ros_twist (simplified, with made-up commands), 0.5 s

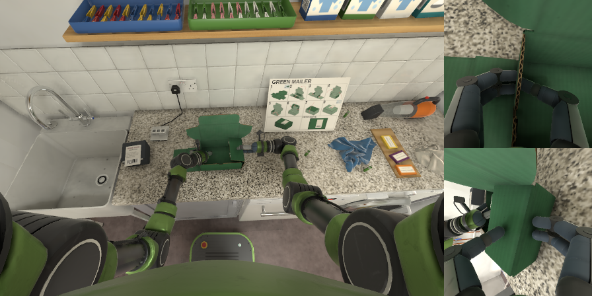R 567 -93 74, 22 80 -55, 34 -60 -73, 41, tips 0 -29 130, 12 29 131, -12 29 131. L 583 114 11, 64 5 -77, 6 -100 -1, 0, tips 0 7 127, 12 -8 129, -12 -9 128. Base. Head 0 60. Camera 97 -1 895, 50 0 -87, 0 -100 0

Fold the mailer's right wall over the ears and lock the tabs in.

right_twist: {linear: {x: 0.002, y: 0.006, z: -0.031}, angular: {x: -0.46, y: -0.02, z: -0.20}}
right_gripper: {position: 0.040}
right_thumb: {thumb_x: 0.000, thumb_y: 0.000, thumb_z: 0.000}
right_index: {index_x: 0.000, index_y: -0.002, index_z: 0.000}
right_middle: {middle_x: 0.000, middle_y: 0.000, middle_z: 0.000}
left_twist: {linear: {x: 0.000, y: 0.000, z: 0.000}, angular: {x: 0.00, y: 0.00, z: 0.00}}
left_gripper: {position: 0.001}
left_thumb: {thumb_x: 0.000, thumb_y: 0.000, thumb_z: 0.000}
left_index: {index_x: 0.000, index_y: 0.000, index_z: 0.000}
left_middle: {middle_x: 0.000, middle_y: 0.000, middle_z: 0.000}
cmd_vel: {linear: {x: 0.000, y: 0.000}, angular: {z: 0.000}}
head: {pan: 0.00, tilt: 0.00}
